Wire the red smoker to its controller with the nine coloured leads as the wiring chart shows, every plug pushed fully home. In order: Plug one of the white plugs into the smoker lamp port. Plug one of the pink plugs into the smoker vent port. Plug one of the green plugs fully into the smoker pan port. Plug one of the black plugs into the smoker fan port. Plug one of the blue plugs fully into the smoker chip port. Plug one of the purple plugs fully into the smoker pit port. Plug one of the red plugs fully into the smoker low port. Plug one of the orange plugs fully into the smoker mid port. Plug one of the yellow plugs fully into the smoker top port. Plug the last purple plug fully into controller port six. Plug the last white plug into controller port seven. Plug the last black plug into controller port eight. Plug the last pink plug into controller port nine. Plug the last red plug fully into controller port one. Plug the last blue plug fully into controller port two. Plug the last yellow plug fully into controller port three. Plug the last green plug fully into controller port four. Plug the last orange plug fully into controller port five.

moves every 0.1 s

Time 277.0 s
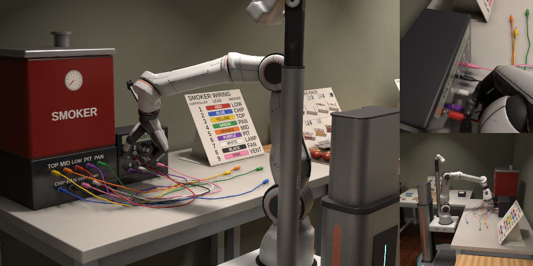C510 R443604699439579509567545560000t525555654i527577656m509562596r486558585l470558577e553525623

Rt503517491i503483490m500500496r499501496l500501497
R500500501t503518490i504482490m500500496r499501496l500501497
R499500502t502513493i503486493m500500496r499501496l500501497
Rt502510495i502489495m500501496l500501497
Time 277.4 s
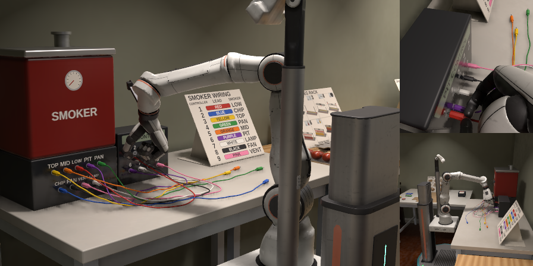C510 R443604699439579509567545559000t524555654i527577656m509562591r486559580l469559573e552525624

R497499504t502513494i502487493r500502498
R495499504t502515492i502485491m500502498
R495499504t503517491i503483490r500502499
R495498505t504519490i504481489m500501500
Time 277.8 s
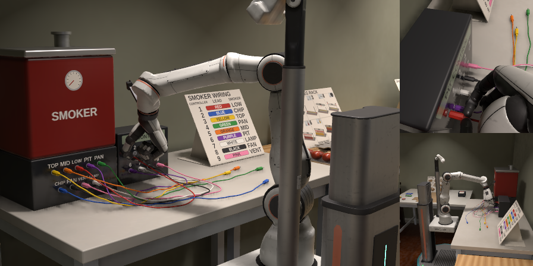C510 R443604700439579510567545559000t525556654i529577656m509564588r486560579l469560572e552526624

R496499505t504521488i503479487
R496499504
R496499504t504521488
hold
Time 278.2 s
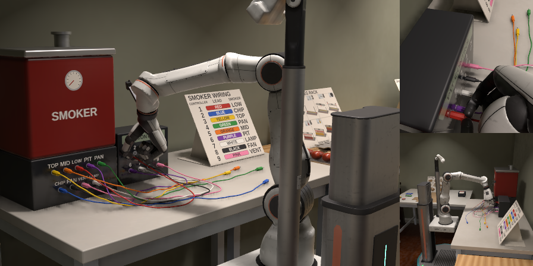C510 R442604701439579510567545559000t523556653i526577655m509564588r486561579l469560572e551526624

hold
R498499501i504479488r499501500l500500501
R499499500t504514492i503486492m500498504r500499502l501499502
R500499500t502502498i500499498m500499505r500498505l501498504
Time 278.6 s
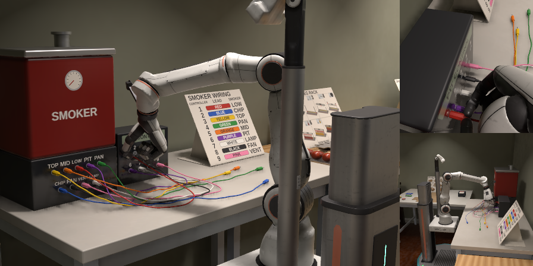C510 R442605700439579510567545559000t524556654i528577656m509563591r486560580l469559573e551526624

R500498500t501493501i499508501m500500511r500497511l501497510
R502495500t500491501i498510501m500499514r500498508l501498507
R507492498t500491502i498509502m500497507l500499504
R515485495t500496501i499503501m500499505r500500503l500500502
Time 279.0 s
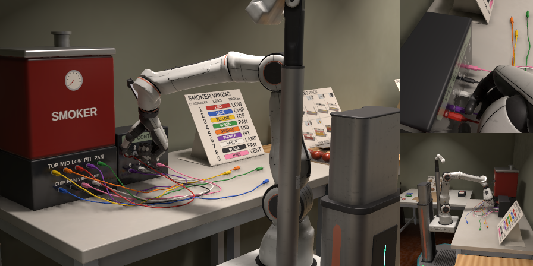C510 R444602700439579509567545560006t524546655i525587657m509561603r486557589l469556581e553525623

R522480491r500500503l500500502
R531480484500502499500t500501500r500500503l501500502
R539485481500506498500r500500503l501500502
R545495490500513495500
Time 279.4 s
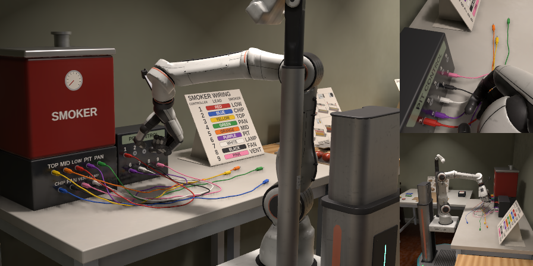C510 R459595693441579514571543555006t524547655i525587657m509562605r486557593l470556584e565525617

R549504503501519493500l500499501
R549509510501521491500
R549510511501522491500
R548510512501522491500
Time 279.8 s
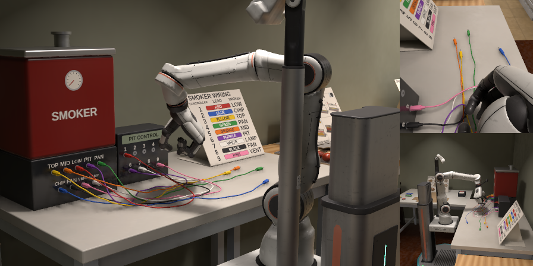C510 R481599698457585531589534531006t524547655i525587657m509562605r486557594l469555584e570526615

R549510513501523490500
R549510513501523490500
R549511513501523490500
R549511514502523490500
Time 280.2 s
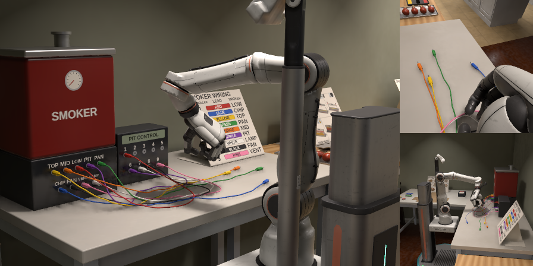C510 R503603703480588542598522500006t524547655i525587657m509562605r486557594l469555584e568526615

R549511514502523490500
R549511514502523491500
R549511514502523491500
R549511514501523490500
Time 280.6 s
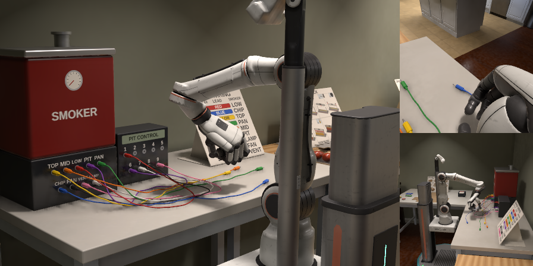C510 R526608709506588547594511468006t524547655i525587657m509562605r486557594l469555584e563525617

R549512515501523490500
R547516513501521491500
R544520509501518492500
R535524503501512494500
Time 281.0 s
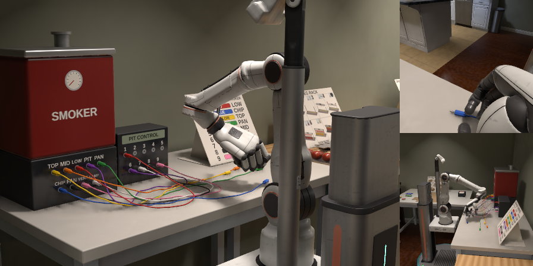C510 R546615714528586542582501443006t524547655i525587657m509562605r486557594l469555584e556525625

R524524499501506497500
R514519497
R508512497
R504506498
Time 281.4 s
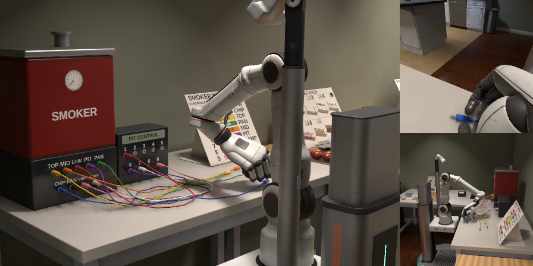C510 R552622713531585542580500441006t524547655i525587657m509562605r486557594l469555584e555525626

hold
hold
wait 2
R501500500500499500500
R503501499500497500500
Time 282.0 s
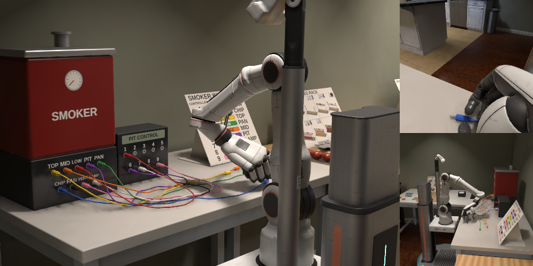C510 R552623713530585542581500441006t524547655i525587657m509562605r486557594l469555584e556525626

R504503499500496500500
R505503498500495500500
R506504498500494500500
R506505498500494500500
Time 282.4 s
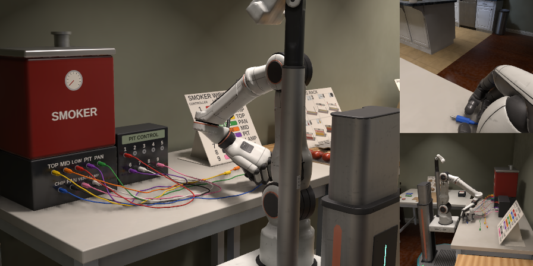C510 R554625712527585545586500448006t524547655i525587657m509562605r486557594l469555584e558525623

R506507498500495500500
R505507499
R504506500
R502505499
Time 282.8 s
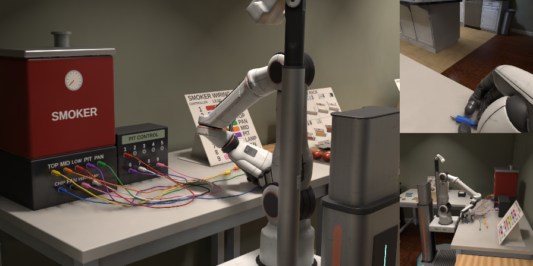C510 R556628712525585546587500451006t524547655i525587657m509562605r486557594l469555584e559525621

R501503499
hold
R501501500i500499500
Ri500499499
hold
Rt499503500i500497500
Rt499505500i500495500
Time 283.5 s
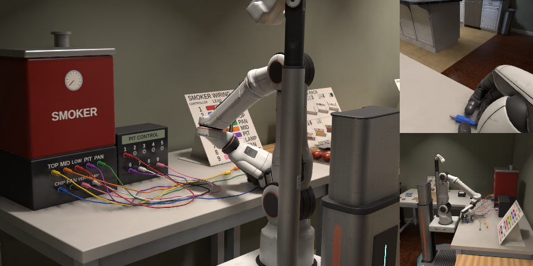C510 R556628712525585546587500451003t525548655i525585657m509562605r486557594l469555584e559525621

hold
Ri501495500
Rt500503500i501495500
Rt500499499i500499499
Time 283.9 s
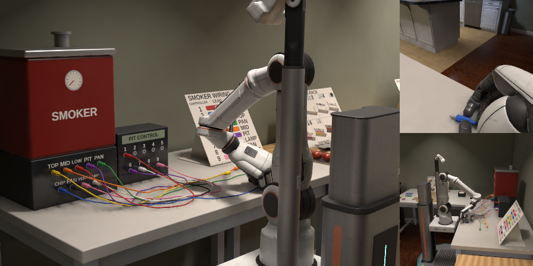C510 R556628712525585546587500451000t525551655i526580657m509562605r486557594l469555584e559525621

Rt500502498i500497498m500500498r500500497l501501498
R500500500t500506496i501495496m500499495r500500496l501501496
R500500500t500504498i501496498r500500496
Rt500503499i500498499m500500495r500500496l501501496
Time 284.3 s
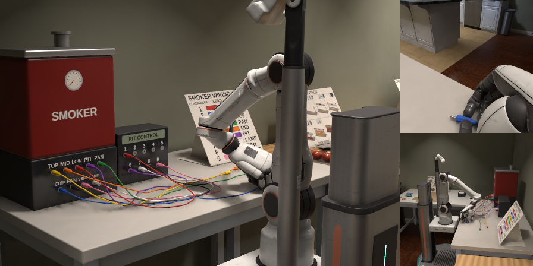C510 R556628712525585546587500451000t525552653i526580656m509561600r486557590l470556581e559525622

Rm500500495r500500496l501501497
R500501500t500503500r500500496l501501497
Rm500500496r500501496l500501497
Ri500497499m500501496r500501496l500501497
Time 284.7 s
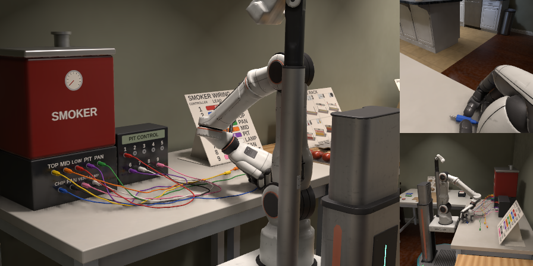C510 R556628712525585546587500451000t525552654i526580656m509561595r486558585l470558576e559525622

Rt501503499i501496498m500501496r500501496l500501497
Rt501504499i501495498m500501497r499501497l500501497
Rt500505498i501494497m500501497r499501497
Rt500506498i501493497m500502498r499502498
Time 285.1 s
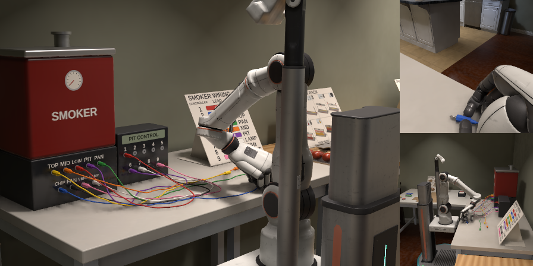C510 R556628712525585546587500451000t525552654i526580656m510563590r486559581l469559573e559525622

Rr500502498
R500499500m500501499
R501497500t500507498i501493497r500502499
R501493500t501506498i501494498
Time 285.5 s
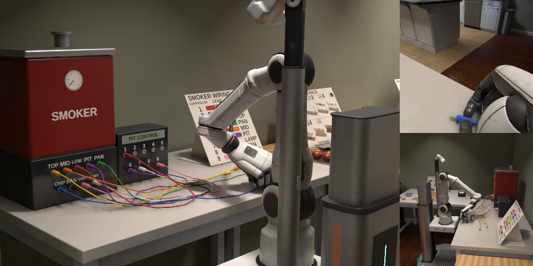C510 R556627712525585546587500451000t524552654i526579656m509564589r486561580l469559573e559525621

R499484500500499500500t501504499i501496499l500501499
R496475500t501503499i501497499m500500501l500501500
R490467499500497500500r500499500l500500501
R483463498501495501500t501504498i501496497l501499501
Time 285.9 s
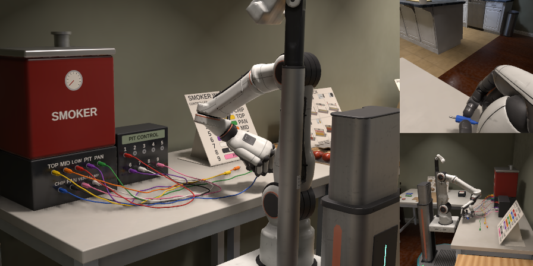C510 R553616711523586546589501455000t525552655i526580657m509564590r486561580l469560573e562525617

R471469495501490502500t501505498i501495497
R460478494500486503500t501506497i501494497m500500499r499501499l501500499
R452485493500483504500t501507497i501493497
R450492492499481505500i501493496
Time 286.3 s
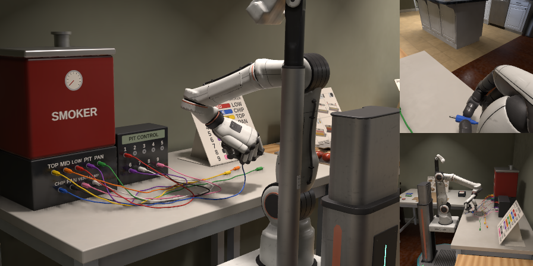C510 R534607709508586550597505475000t525552654i527579656m509564589r485561579l469559572e567526613

R449494492499480505500
R450494492499480505500t501508496i501492496
R449494492499479506500
R449494492499480506500
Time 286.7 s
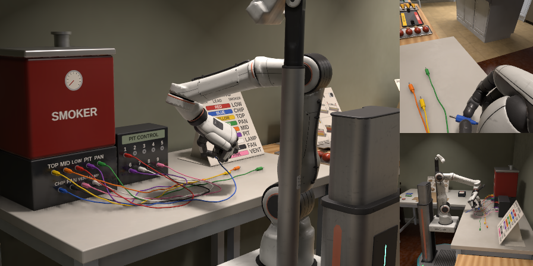C510 R511604706488587549599511504000t525552654i526579656m509564589r485561579l469559572e569526614

R449493493499480506500
R449494493499479506500
R449494493499479507500
R450494493499479507500
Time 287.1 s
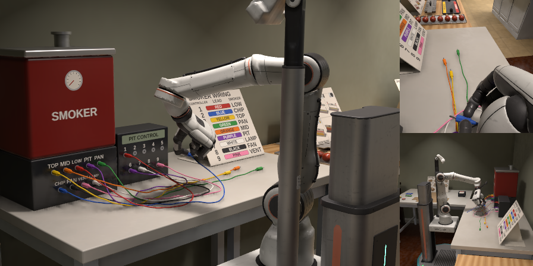C510 R488602702469586541593519532000t525552654i526579656m509564589r485561579l469559572e568526615

R449494493499479506500
R450494494499480506500
R453496496499482506500
R457499498499483506500
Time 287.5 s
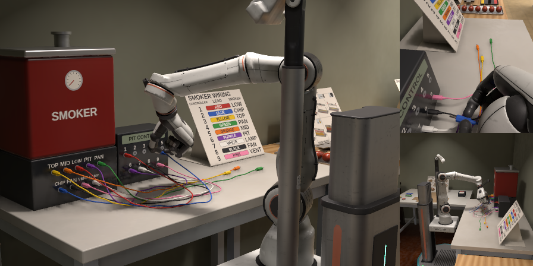C510 R465600700453583529579525556000t525552654i526579656m509564589r485561579l469559572e565525618

R467505503499488504500
R478510508500494503500
R487510508500497502500
R494507506
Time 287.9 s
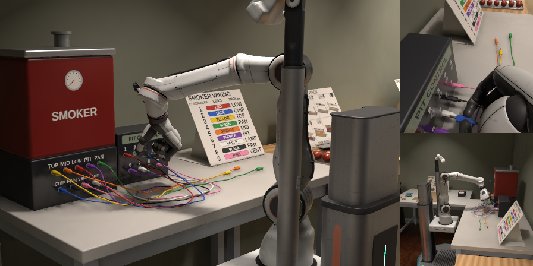C510 R456603702449582525574527562000t525552654i526579656m509564589r485561579l469559572e559525620

hold
R500501501t501507497i501494497
Rt501505499i500496499
Rt501504499i500497499m500500501
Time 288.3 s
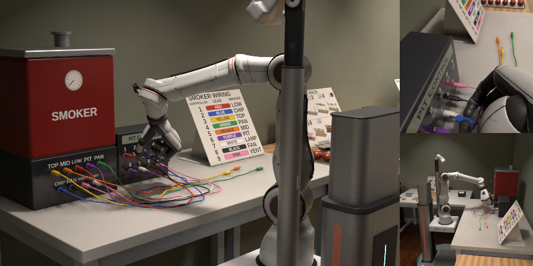C510 R456604703448582525573527562000t525552655i526579657m509564589r485561579l469559572e558525621

Rr500500501l500500501
R501499500m500499502
R499498502r500499501l501499501
R497497504499500499500
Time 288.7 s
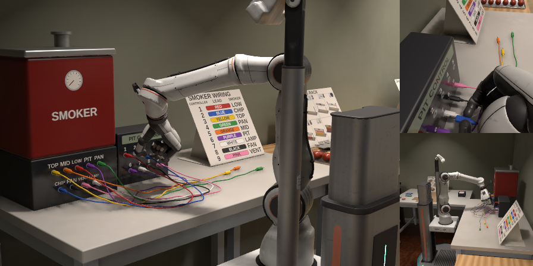C510 R455604703449582525573527562000t525552655i526580657m510563591r485560581l469559573e558525621

R493497507498499498500
R490497510498499498500
R492498509
R495499506
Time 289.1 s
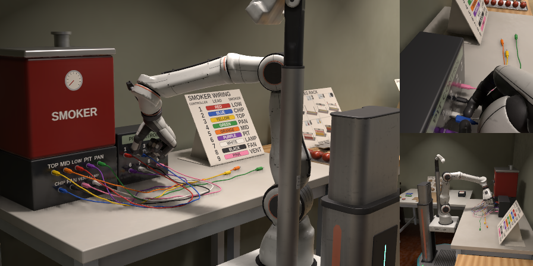C510 R452603707451584522574527562000t525552655i526580657m510563591r486560581l469558573e553525623

R497498504
R497499504
R498499503
R499499502
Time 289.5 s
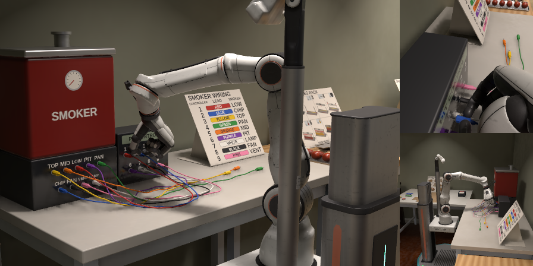C510 R450603708450584522574527562000t525552655i526580657m510563591r486560581l469558573e551526624

hold
hold
R500500502i501495497l501500501
R499500502t501506498i501494497r500501500l500501500
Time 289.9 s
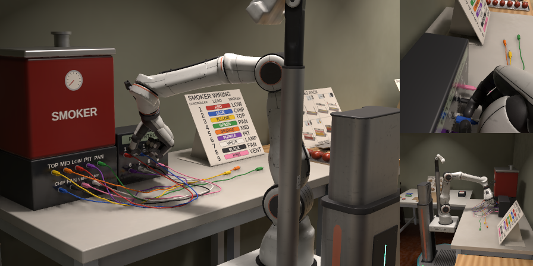C510 R450603709450584522573527562000t525552655i526579657m510563591r486560581l469558574e550526625

R498500503t501507497i501493497m500501499r500501499
R498500503t502508496i501492496l500501499
R498500503t503509496i502491496
R497500503t503511495i502490495m500500499
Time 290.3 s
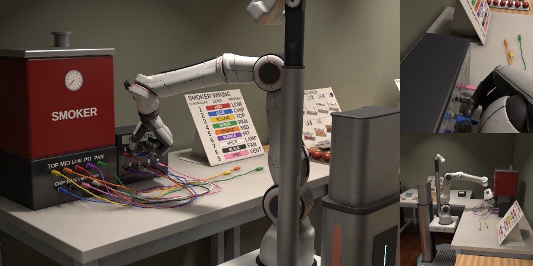C510 R449603710450584522574527562000t524552655i526579657m510564590r486561580l468559573e549526625

Rt503512494i502489494
Rt503513493i502488493
hold
Rt503513494r500501499
Rt502510495i502491495r500500499
R501499501t501503499i501497499
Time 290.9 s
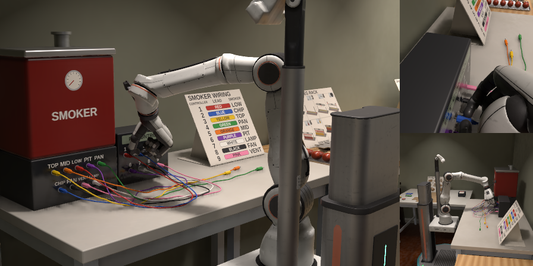C510 R449603710450584522574527562000t524553654i526579656m510564589r486561580l468560573e549526625

R501499500t500499500i500501500r500499500
R501499500t500498500
R502500499t500498500i499502500
R504500496t500498500i499502500
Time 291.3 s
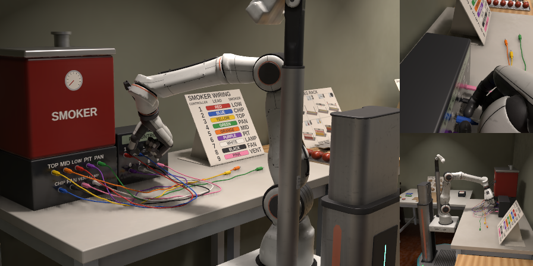C510 R449603710450584522573527562001t524550655i526580657m510564589r486560580l468559573e550526625

R505500494t500498500i500502500
R505502493t500499500
R504503494
R503501496i500501500m500500501r500500501l500500501
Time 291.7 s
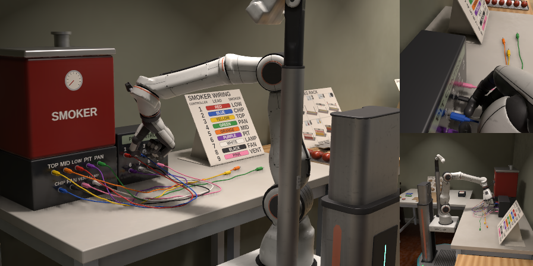C510 R451604707450584522573527562003t524549655i526582657m510564589r486560580l468559573e552526624

Rm500499507r500499502l500500504
Rm500497510r500498509l501497507
Rm499498511r500498506l502495506
Rt500503500i500497500m499500510r500498511l502497508
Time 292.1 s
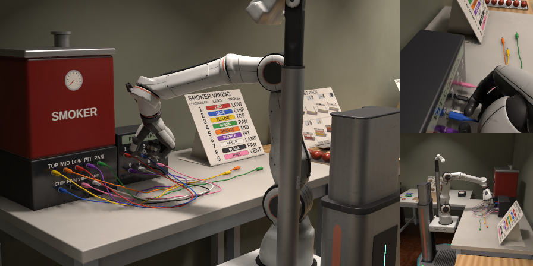C510 R451604706450584522573527562002t524549655i526583657m509561599r486558587l469556579e552526624

Rt500506500i500495500r500499507
Rt500505500
Rt500504500i500495500m500500501
Rt500503500i501494500
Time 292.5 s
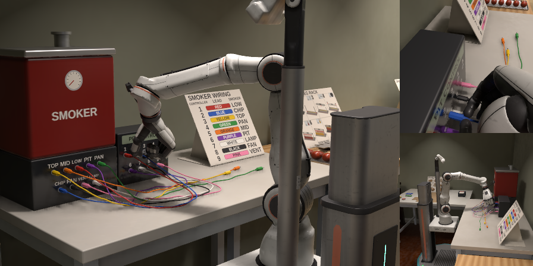C510 R451604706450584522573527562000t524554655i526580657m509562605r486557594l470555584e552526624

Rt501502498i501496497
Rt502513493i503487492m500500497r500500497l500501497
Rt503522488i504479487m500500495r500500496l501500496
Rt503524486i504478486r500500496l501501496
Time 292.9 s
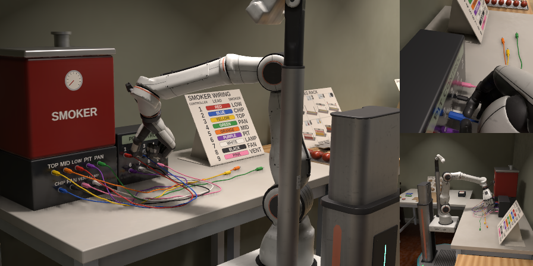C510 R451604706450584522573527562000t524555655i527577656m509562602r486557591l470556582e552526624

Ri504478486m500500495r500500496l501501496
Ri504478486m500500496r500500496
Rt504523486m500500496r500501496l500501497
Rm500500496r500501496l500501497
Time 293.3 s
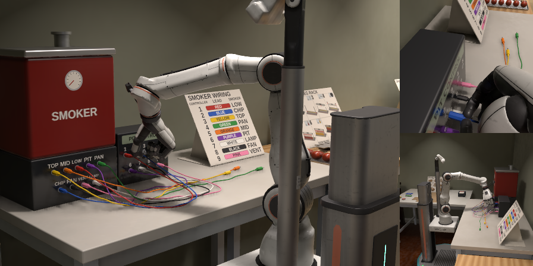C510 R451604706450584522574527562000t524555655i526577656m509562597r486557586l470557578e552526624

Rm500500496r499501496l500501497
R500498501m500500496r499501496l500501497
R499498502m500501496r499501497l500501497
R498499503
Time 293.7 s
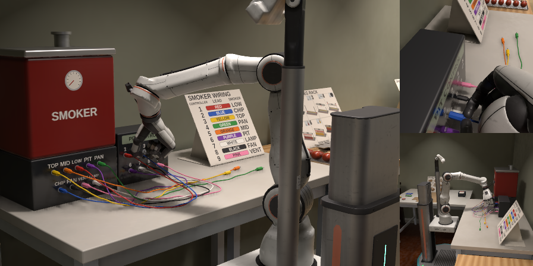C510 R451604706450584522574527562000t523555655i526577656m509562592r486558582l469559574e551526624

R497499504m500502498r500502498
R496498504
R496498505
R496499505
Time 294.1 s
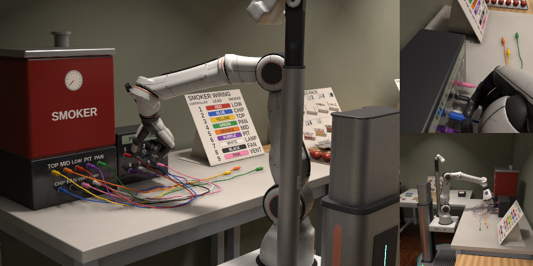C510 R451605707450584522574527562000t523556655i526577656m509564590r486560580l469559573e551526624

R496499506
R495499506
R494499505
R496499503500499500500
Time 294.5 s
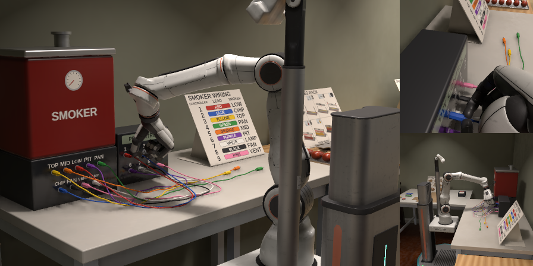C510 R450605708450584522574527562000t522556654i526577656m509564590r486560580l469559573e550526625

hold
hold
R498499501t505520488i504481488m500500501r500501500
R500499500t504509494i502492494m500498506r500498503l500500504
R500499500t502496499i499505499m500496509r500497509l502496507
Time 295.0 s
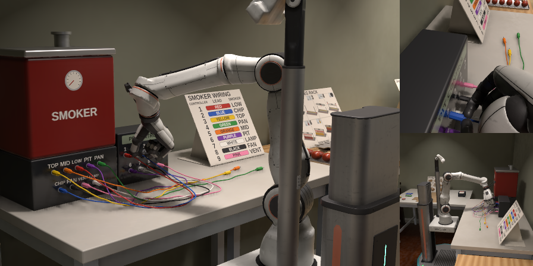C510 R450605708450584522574527562000t523555654i526577656m509563591r486560581l469559573e550526625

R501498500t501492501i498509501m500499508r500497512l501498506
R503495499t501491501i498510502m500500505
R507491497m500500503r500501505l500499502
R513484493t500498500i500502500m500500503r500500502l500500502
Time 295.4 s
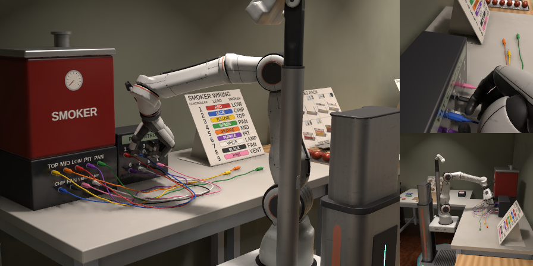C510 R451603707450584522573527562006t524547655i525587657m509561600r486557592l470556580e552526624

R520479489i500499500m500500503l500500502
R530481485500503499500t500501500m500500503l500500503
R538488485500508498500m499500503
R540498502500516497500m499501503
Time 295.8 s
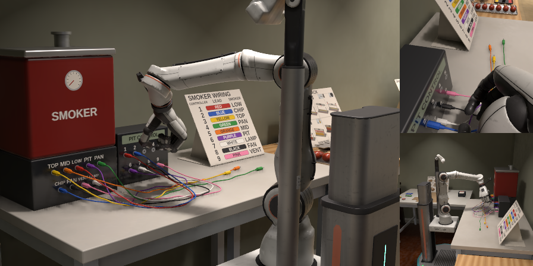C510 R463595701452584525577527558005t524547655i525587657m509561604r486557594l469556583e563525618

R537508522499522495500l501500501
R537515532498525494500m500501501
R537515533499526494500
R537514533500526494500
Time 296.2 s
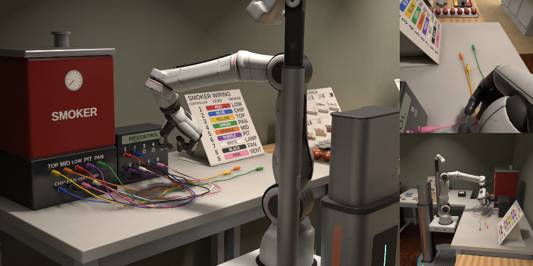C510 R481600713469587538594522528005t524547655i525587657m509562605r486557594l470556584e557525622

R536513533500526494500
R537514533500526494500
R537514533500526494500
R538514535500527494500
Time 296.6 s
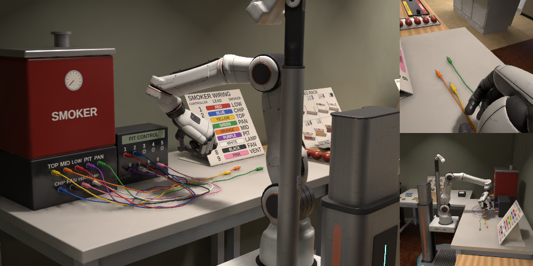C510 R498606727492589544598514490005t524547655i525587657m509562605r486557594l470556584e546527632

R537515534500526495500
R537519532500524495500
R536522527501521495500
R528525514501514496500
